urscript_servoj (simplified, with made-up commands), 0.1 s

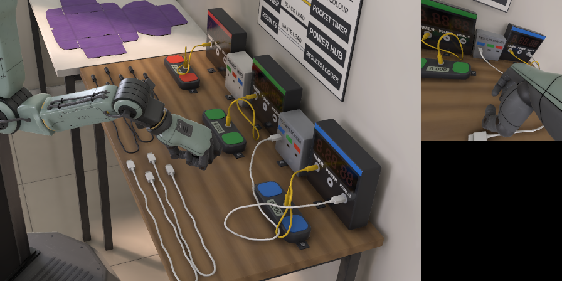R joints -6 -6 121 22 -79 -4, 490 154 822, -7 29 -95, 95 31 2, 12, tips 22 34 128, 23 78 131, 8 53 89, -13 48 79. Torso joints 620. Base. Camera 1005 -902 1702, -34 75 -57, 90 43 4
servoj([-0.1027, -0.1134, 2.1123, 0.3776, -1.3771, -0.0649])
rq_move(228)
set_thumb([0.022, 0.034, 0.128])
set_index([0.023, 0.078, 0.131])
set_middle([0.008, 0.053, 0.089])
set_ring([-0.013, 0.048, 0.079])
set_torso([0.620])
set_base([0.000, 0.000, 0.0000])

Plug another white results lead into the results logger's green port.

servoj([0.0376, -0.1037, 2.0944, 0.5605, -1.5287, -0.3681])
set_base([0.000, 0.000, -0.0001])
